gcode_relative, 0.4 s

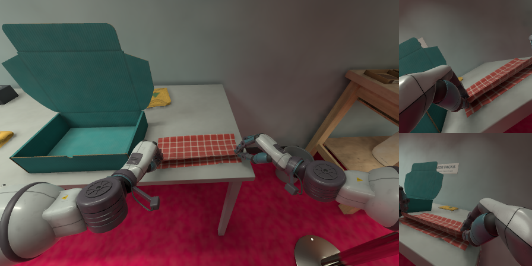R 620 -196 38, 43 56 -71, 81 11 58, 0, tips 19 56 151, 30 67 154, 6 67 153. L 620 110 36, 53 -16 -83, -83 12 -55, 0, tips 18 -51 154, 27 -63 155, 6 -61 155. Base. Head -5 42. Camera 247 -7 490, 74 -7 -67, -9 -100 0

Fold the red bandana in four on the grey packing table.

T1 G91 G1 X-4.9 Y-0.2 Z-1.9 A0.1 B-0.9 C-0.1 S0.0
T2 G91 G1 X-3.3 Y-0.1 Z-2.1 A0.0 B0.9 C0.0 S0.0
